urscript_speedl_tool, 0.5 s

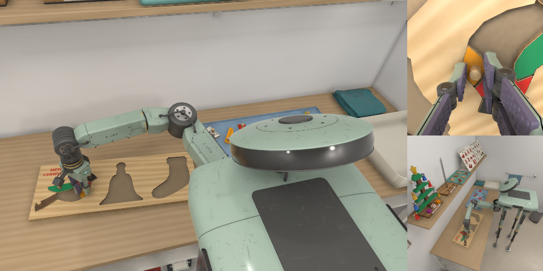R -373 939 629, 0 100 0, -88 0 48, 19. Base. Camera 976, 4 72 70, 100 -6 0

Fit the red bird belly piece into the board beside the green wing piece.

speedl(in_tool([-0.008, -0.004, -0.048, 0.00, 0.00, 0.03]), a=5)
rq_move(214)
set_base([0.000, 0.000, 0.000])
